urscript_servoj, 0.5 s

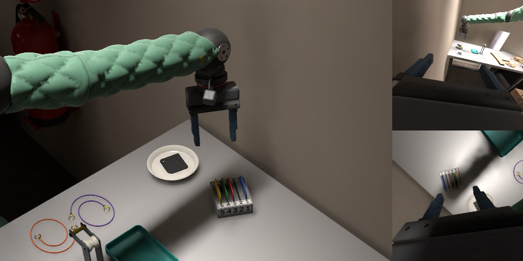R joints 2 85 -18 96 70 -83 -55, 572 -804 1006, -11 -23 -97, -90 43 0, 70. L joints 9 52 -33 131 115 -33 115, 524 78 1119, 15 -99 -7, -99 -15 -1, 110. Torso joints 857. Camera -79 -1686 1962, 43 63 -65, 81 -58 -2
servoj([0.0343, 1.4768, -0.3098, 1.6711, 1.2241, -1.4501, -0.9533]) # right
rq_move(92) # right
servoj([0.1652, 0.9091, -0.5753, 2.2888, 2.0000, -0.5748, 2.0119]) # left
rq_move(0) # left
set_torso([0.857])

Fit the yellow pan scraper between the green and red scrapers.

halt
